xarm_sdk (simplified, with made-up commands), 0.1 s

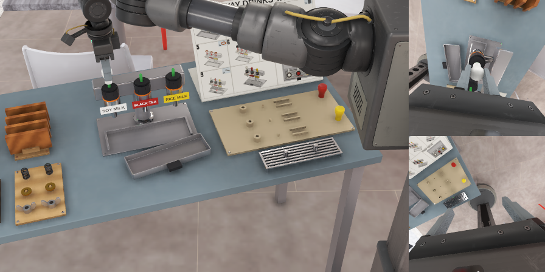R 457 -7 448, 0 0 -100, 0 -100 0, 110. L 397 755 249, 0 0 -100, 97 25 0, 27. Base. Camera -840 465 1131, 74 2 -67, 0 -100 -3
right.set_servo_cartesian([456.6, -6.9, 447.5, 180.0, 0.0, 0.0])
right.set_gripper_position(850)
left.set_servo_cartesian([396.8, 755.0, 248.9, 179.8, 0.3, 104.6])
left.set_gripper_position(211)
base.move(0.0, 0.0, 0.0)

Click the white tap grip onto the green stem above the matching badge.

right.set_servo_cartesian([456.7, -7.0, 447.5, 180.0, 0.0, 0.0])
left.set_servo_cartesian([396.9, 755.3, 242.0, 179.7, 0.3, 104.7])
left.set_gripper_position(11)
base.move(0.1, 0.0, 0.0)
